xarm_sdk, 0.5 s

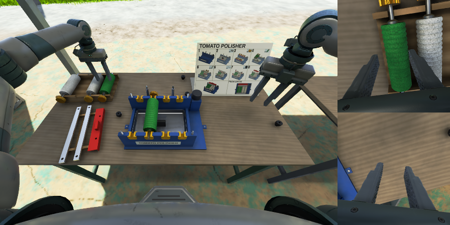R 489 -378 187, 0 0 -100, -46 -89 0, 42. L 753 392 98, -1 -1 -100, -4 100 -1, 60. Base. Head 0 52. Camera 131 0 566, 61 0 -79, 0 -100 0
right.set_servo_cartesian([489.4, -378.0, 187.4, -179.9, 0.0, -27.6])
right.set_gripper_position(282)
left.set_servo_cartesian([753.5, 392.4, 97.9, -179.6, -0.8, -177.7])
left.set_gripper_position(400)
base.move(0.0, 0.0, 0.0)
head.move(0.1, 52.1)

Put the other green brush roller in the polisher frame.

right.set_servo_cartesian([489.0, -378.3, 187.5, -179.9, 0.0, -27.6])
left.set_servo_cartesian([761.6, 399.8, 94.9, -180.0, -0.2, -177.7])
base.move(0.0, 0.1, 0.0)
head.move(0.2, 52.1)
